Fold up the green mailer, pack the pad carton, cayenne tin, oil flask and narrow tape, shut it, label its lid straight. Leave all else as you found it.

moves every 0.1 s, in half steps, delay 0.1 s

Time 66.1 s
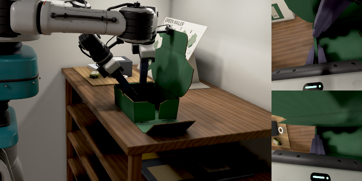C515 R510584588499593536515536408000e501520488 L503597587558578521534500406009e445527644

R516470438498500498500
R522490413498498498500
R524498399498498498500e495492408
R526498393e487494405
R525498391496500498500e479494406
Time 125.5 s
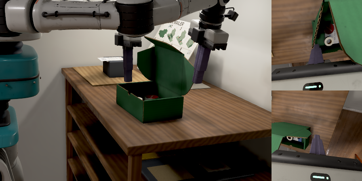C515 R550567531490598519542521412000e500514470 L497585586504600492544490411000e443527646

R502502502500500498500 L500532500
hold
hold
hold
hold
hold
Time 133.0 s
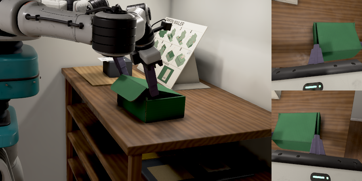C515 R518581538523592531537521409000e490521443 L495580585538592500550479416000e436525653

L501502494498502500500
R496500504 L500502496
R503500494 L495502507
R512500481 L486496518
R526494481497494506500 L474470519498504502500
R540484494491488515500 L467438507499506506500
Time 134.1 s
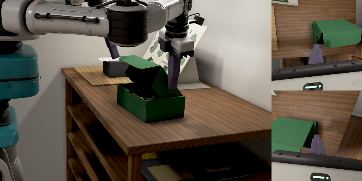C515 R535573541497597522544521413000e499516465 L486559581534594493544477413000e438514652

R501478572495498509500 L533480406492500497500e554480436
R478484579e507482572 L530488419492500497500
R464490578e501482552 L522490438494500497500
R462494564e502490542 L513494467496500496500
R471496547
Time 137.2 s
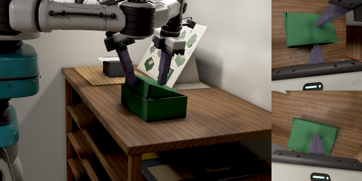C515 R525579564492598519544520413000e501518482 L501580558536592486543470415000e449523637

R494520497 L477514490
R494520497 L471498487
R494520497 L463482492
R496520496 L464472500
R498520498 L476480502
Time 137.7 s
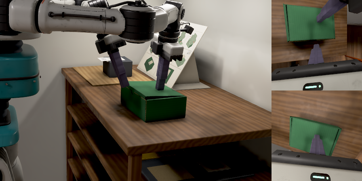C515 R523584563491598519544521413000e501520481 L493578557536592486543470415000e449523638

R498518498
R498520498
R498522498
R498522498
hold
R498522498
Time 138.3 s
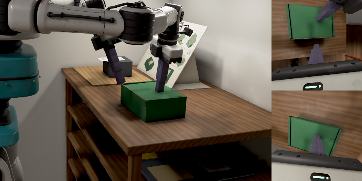C515 R523585563492598519544521413000e501521480 L492577557536592486544470415000e449522638

hold
hold
hold
L504500502
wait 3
R498492498 L516480522498492498510
R499464494500502504500 L528462543494482497507
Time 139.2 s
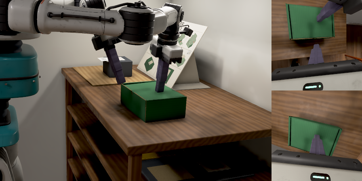C515 R523584563491598518544520413000e501520480 L493576558537592487545470416000e448522639

R510448479506504503500 L520462562493478495500
R520450458515506505500 L503474574493476495510
R532466437521510508500 L488488586493472493500
R538480422527514511500 L475498595491470493500
R542484415529514513500 L470502599491470495500
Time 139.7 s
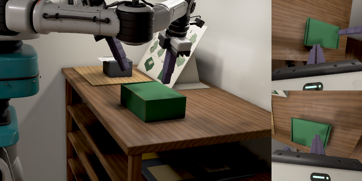C515 R530574550488593534535536414000e499520463 L493570580545589489562460432010e434521655

R540482418527514511500 L468502602491472495505
R535484430523512510500 L466502602493472493500
R527488449517508506500 L466502604493470493500
R514494475508504503500 L468502604491470495500
R503500492502502502500 L468502604491470495505
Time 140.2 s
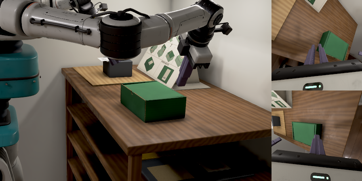C515 R538570533485584552524554420000e493524448 L484570608553585496575451455015e405523671

L466502604491470495500
L466502604493470495500
L466502602493470493500
L466502602491470493505
L466502604491470493500
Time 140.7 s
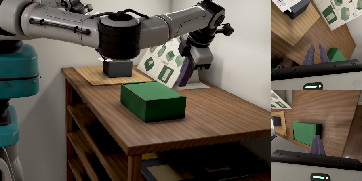C515 R538570533485584552524554420000e493524448 L475570636558581505580444481025e373519674

L468502604491470495500
L466502604493470495500
L466502604493472493505e427484475
Re500492498 L464502604491472493500e435490472
L466500602491470493500
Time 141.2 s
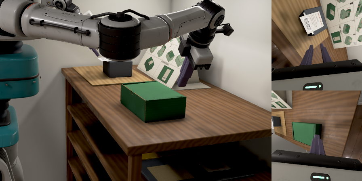C515 R538571533485584552524554420000e493523448 L465571664561578514578438508030e351514667

L471500589493474495500
L477504571496480496500
L484514544498486498500
L492522523
L497516508500498500500
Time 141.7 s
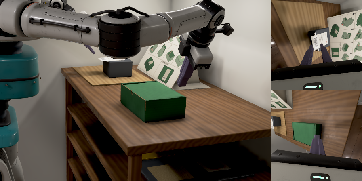C515 R538570533485584552524554420000e493523448 L460573680560577521574436523030e345512664

hold
hold
hold
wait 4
L508514503500498500500
L519530508
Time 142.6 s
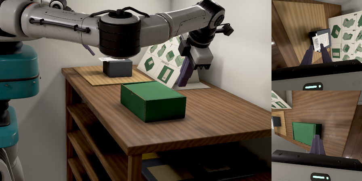C515 R538570533485584552524554420000e493523448 L460574681560577521573436523030e346512665

L521534510
L519528508
R500500500 L517524506
L515520505
L512512503
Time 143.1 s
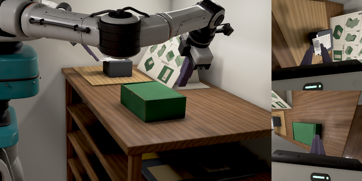C515 R538570533485584552524554419000e493523448 L465582683560577522573436524030e352515668

L508502503
L504494504
L502486502
L502484500
L502484500
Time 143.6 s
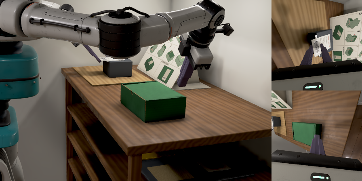C515 R538570533485584552524554419000e493523448 L467581684560577522573436524030e353515668

L502484500
L504482502
hold
hold
L500500500
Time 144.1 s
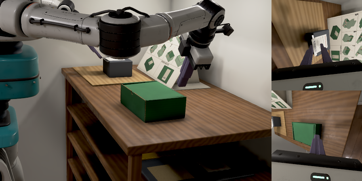C515 R538571533485584552524554419000e493523448 L468578684560577522573436524030e353515668

L500500500500500500470
hold
hold
hold
hold
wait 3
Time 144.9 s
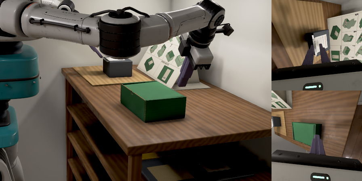C515 R538570533485584552524554419000e493523448 L468578684560577522573436524001e353515668

hold
hold
hold
hold
L504484500
L508466501
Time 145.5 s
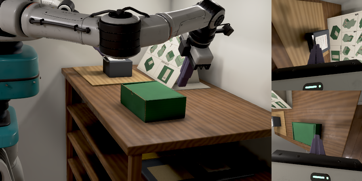C515 R538570533485584552524554419000e493523448 L468577684560577522573436524000e353515668

L515450505500500498500
L517452504
L519448506
L517442506
L514438499
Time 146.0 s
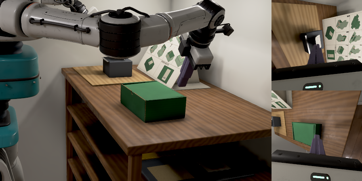C515 R538571533485584552524554419000e493523448 L472564685560577521573436524000e357515670

L511438489
L515456468
L521480444500498502500
L528496421498498504500
L533502406498498504500
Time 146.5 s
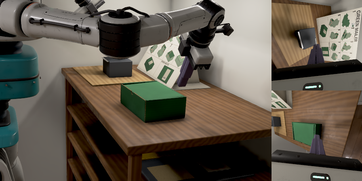C515 R538570533485584552524554419000e493523448 L476553676559578522574437525000e365517672

L534506400498498504500e580506514
L534504400498498504500e590502511
L534504398499500506500e599504504
L534506398497500506500e604504498
L534506398496500504500
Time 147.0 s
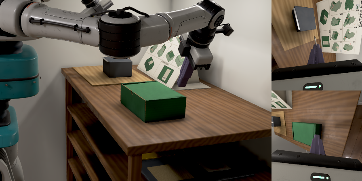C515 R538571533485584552524554419000e493523448 L485554648555581521576441527000e391518674

L534504400498498504500
L534504398498498504500
L534504400498500504500
L534504400496500504500
L534504398496498504500
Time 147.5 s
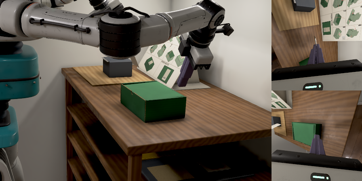C515 R538570533485584552524554419000e493523448 L495555621551583521578445529000e421518665

L534506398498498504500
Re500502500 L534504398498500504500e587482429
L532504398498500504500e573464430
R498500504 L532504398498500502500e568466421
R496506520500492500500 L534504400498498504500
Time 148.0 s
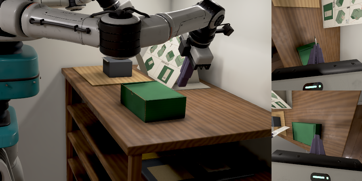C515 R538570533485584552524554419000e493523448 L504557593547586520580449531000e444512645

R494514541500484500500 L534504400496498504500
R495518555500480500500 L534504402496500504500
R494518559500478500500 L531504406498500502500
R493516549500480500500 L524502421498500502500
R494512537500486500500 L518502442
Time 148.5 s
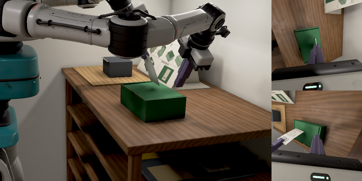C515 R536574546476584549537554424000e498525462 L513558567543588520582453533000e457510620

R498506520 L511500469498500500500
hold
hold
hold
hold
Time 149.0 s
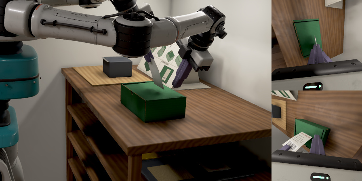C515 R536576549474584548540554426000e499525465 L515558561542589519582454534000e458510617

hold
L525504512
L546510520
R500500500 L542518518
L521526508
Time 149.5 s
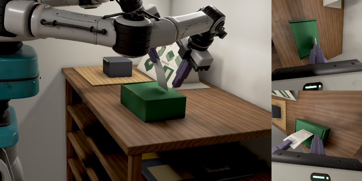C515 R536576549474584548540554426000e499525465 L521560564542589519582454534000e458511617

L494532497
L473536489
L467540487
R498500504 L469542487
R490506523 L471544489
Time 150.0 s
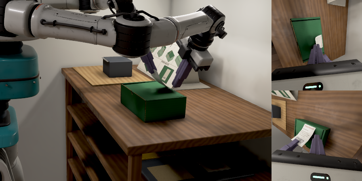C515 R535576549474584548540554426000e499525465 L516570562543588519582453534000e458516618

R478512544 L475544490
R470516561 L483542494
R467518568 L487534495
R472516559 L492520497
R478514544
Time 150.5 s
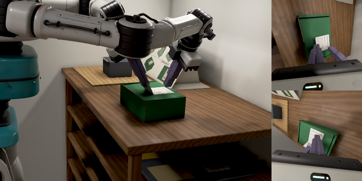C515 R528580564474584548540554426000e500527473 L512580560543588519582453534000e458521618

R486520525
R493528513 L500500500
R498530504
R500528500
R500528500
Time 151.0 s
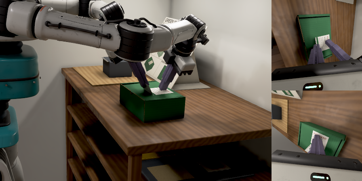C515 R526584568475584549540555427000e500530475 L511580560543588520582453534000e458521618

hold
hold
L498498498498500500515
L496494496
L487494493
L477492488
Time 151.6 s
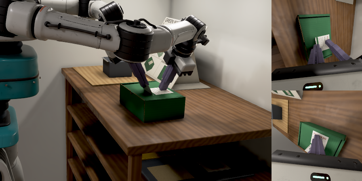C515 R526584568474583549540555427000e500530474 L511580560543588519581453534003e458521618

L466488485
L469488491500500502500
L462476506
R500524500e498508502 L456464524500502504507e491464531
R500510500e500494502 L461468550499506510500e477462555
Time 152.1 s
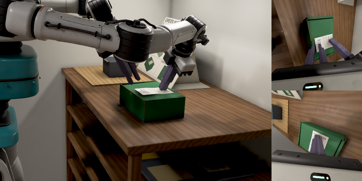C515 R526584568474583549540555427000e500530475 L500573560542589519582454533022e457517621

R494496497 L471480569498512516511
R467494487 L472488587496516520500
R443498475 L470490599496518524511
R456512480 L470490601498520524500
R485526493 L472490603498522524510
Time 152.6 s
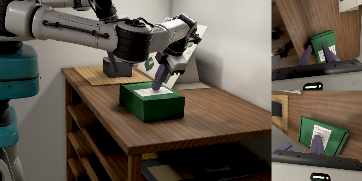C515 R518584565475584548540554426000e499530467 L491569583528595511593471520044e444514645

R498524498 L472490603497520526500
R498520498 L474492599496518524506
R498508498 L478494583498516520500
R494494497 L484496560500512516500
R464492485 L493496531
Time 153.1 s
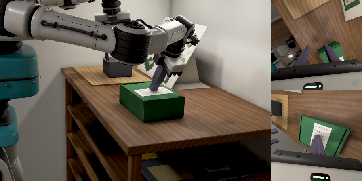C515 R518583565475584548540554426000e498530466 L485567607509599504599490505060e430515659

R441498476 L499498510
R456514480 L498498500502500500500
R485528491 L500500500
R498522498
R498522498
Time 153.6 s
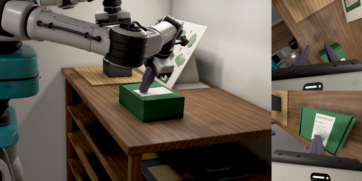C515 R509584561475584549540555427000e496531459 L484566608509599505599491504060e429514659

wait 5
L502502502
hold
hold
hold
R498490498
R501462494494498501510
